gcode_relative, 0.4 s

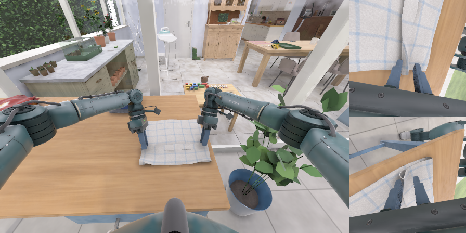R 491 -129 853, -49 16 -85, -87 -2 50, 24. L 471 130 855, -48 -19 -85, -87 -2 50, 24. Base. Head 0 39. Camera 115 0 1304, 78 0 -63, 0 -100 0

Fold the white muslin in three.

T1 G91 G1 X14.8 Y-0.1 Z2.8
T2 G91 G1 X14.7 Y-0.4 Z2.2
